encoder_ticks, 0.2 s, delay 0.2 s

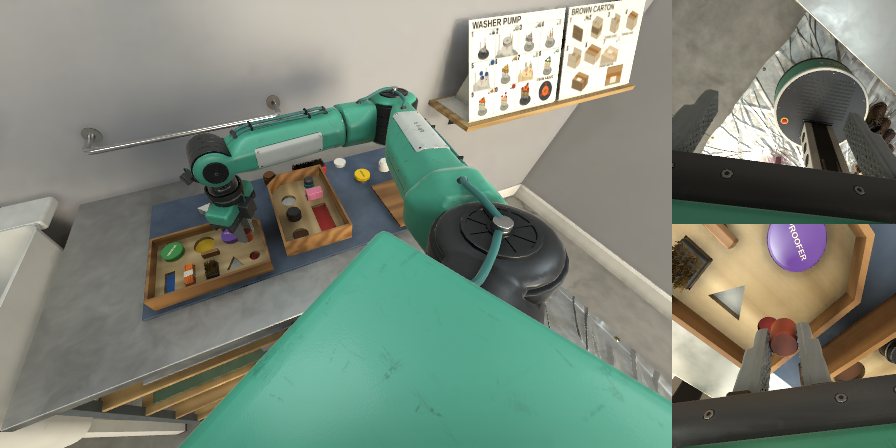R joints 81 48 -85 117 83 -92 41, 496 -208 94, 1 -1 -100, 47 -88 1, 22. L joints 101 62 -69 116 110 -115 60, 447 307 345, 0 0 -100, 0 -100 0, 110. Torso joints 574. Base. Head -50 50. Camera 91 -68 566, 42 -48 -77, -76 -64 -1
2969,2598,1080,3382,2996,1004,2511,22,3200,2750,1264,3367,3302,742,2729,110,574,0,0,2048,1481,2618

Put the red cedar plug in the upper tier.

2943,2596,1050,3412,2965,1033,2502,11,3200,2750,1264,3368,3302,743,2729,110,575,0,0,2048,1481,2618
